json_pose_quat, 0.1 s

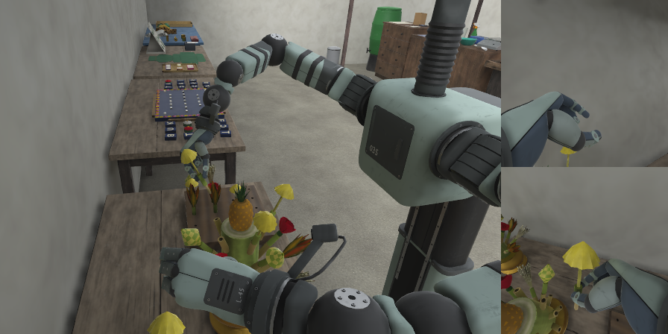R 534 -142 1077, -17 64 -75, 92 -17 -36, 2, tips 13 29 104, 13 48 105, 6 38 52, -9 36 47. L 610 293 1213, 27 -82 -50, -87 2 -50, 16, tips 13 -19 104, 13 -59 105, 6 -36 62, -9 -33 55. Base. Camera 626 618 1513, -25 -85 -47, -96 26 3
{"right": {"position": [0.534, -0.142, 1.077], "rotation": [0.330, -0.755, -0.552, -0.129], "gripper": 0.002, "thumb": [0.013, 0.029, 0.104], "index": [0.013, 0.048, 0.105], "middle": [0.006, 0.038, 0.052], "ring": [-0.009, 0.036, 0.047]}, "left": {"position": [0.610, 0.293, 1.213], "rotation": [0.157, 0.516, -0.696, 0.474], "gripper": 0.016, "thumb": [0.013, -0.019, 0.104], "index": [0.013, -0.059, 0.105], "middle": [0.006, -0.036, 0.062], "ring": [-0.009, -0.033, 0.055]}, "base": [0.000, 0.000, 0.000]}

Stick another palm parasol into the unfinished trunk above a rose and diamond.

{"right": {"position": [0.544, -0.081, 1.086], "rotation": [0.358, -0.685, -0.625, -0.106], "gripper": 0.000, "thumb": [0.014, 0.037, 0.101], "index": [0.014, 0.041, 0.102]}, "left": {"rotation": [0.157, 0.516, -0.697, 0.473], "index": [0.013, -0.060, 0.105], "middle": [0.005, -0.037, 0.062]}}
